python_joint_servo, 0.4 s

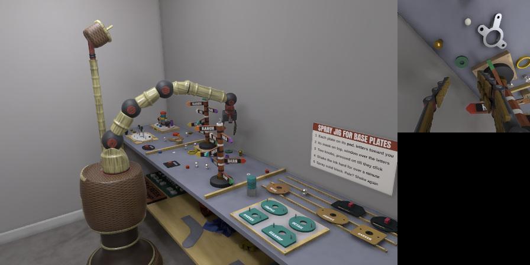R joints 4 35 19 55 26 69 -88, 799 64 161, 9 40 -91, -97 25 1, 64. Torso joints 96. Base. Camera 83 -1800 761, 25 93 -28, 96 -27 -5
arm.servo_j([0.066, 0.608, 0.326, 0.957, 0.452, 1.205, -1.540])
arm.gripper.move(0.064)
torso.move(0.096)
base.move(0.000, 0.000, 0.000)

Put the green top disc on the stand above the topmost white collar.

arm.servo_j([0.026, 0.725, 0.343, 0.895, 0.476, 1.162, -1.640])
